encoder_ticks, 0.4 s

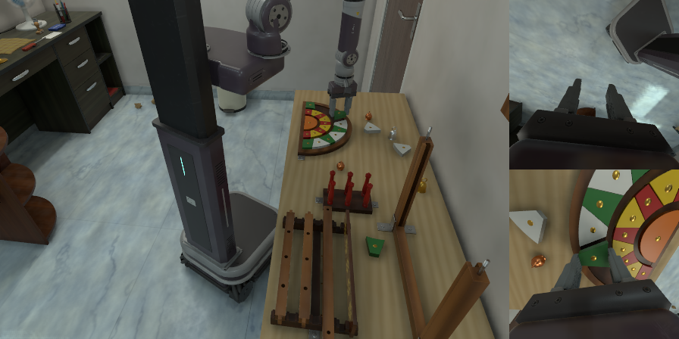R joints 26 45 45 89 12 0 -84, 337 -322 54, 0 0 -100, -71 70 0, 49. L joints 65 25 40 124 0 -10 65, 151 383 152, 0 0 -100, -76 -65 0, 47. Torso joints 808. Base. Camera -762 -763 745, 60 48 -65, 59 -80 -4
2342,2557,2566,3065,2188,2052,1095,49,2790,2337,2507,3463,2046,1934,2789,47,808,0,0,2048

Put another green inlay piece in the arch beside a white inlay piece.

2344,2589,2584,3022,2185,2043,1094,43,2790,2337,2507,3462,2046,1934,2789,47,808,0,0,2048
